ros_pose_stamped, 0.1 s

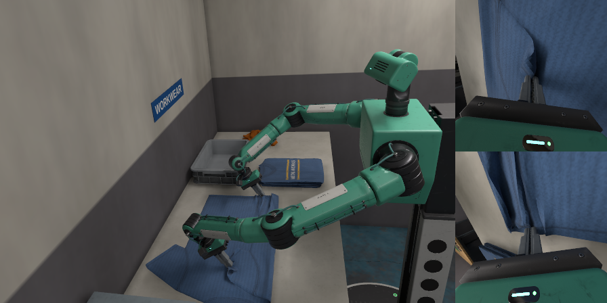R 585 -254 24, -55 0 -84, 84 1 -55, 1. L 647 251 23, -54 -1 -84, 84 2 -54, 4. Base. Camera 333 1292 1016, 23 -87 -43, -97 -21 -9
right_pose: {position: {x: 0.5848, y: -0.2539, z: 0.0235}, orientation: {x: -0.674, y: -0.682, z: 0.200, w: 0.202}}
right_gripper: {position: 0.0014}
left_pose: {position: {x: 0.6472, y: 0.2507, z: 0.0234}, orientation: {x: -0.670, y: -0.686, z: 0.201, w: 0.199}}
left_gripper: {position: 0.0037}
base: {forward: 0.0000, left: 0.0000, turn_left: 0.000}

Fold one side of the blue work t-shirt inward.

right_pose: {position: {x: 0.5834, y: -0.2546, z: 0.0274}, orientation: {x: -0.675, y: -0.682, z: 0.198, w: 0.199}}
right_gripper: {position: 0.0000}
left_pose: {position: {x: 0.6473, y: 0.2507, z: 0.0233}, orientation: {x: -0.670, y: -0.686, z: 0.201, w: 0.199}}
left_gripper: {position: 0.0050}
base: {forward: -0.0001, left: 0.0002, turn_left: 0.000}
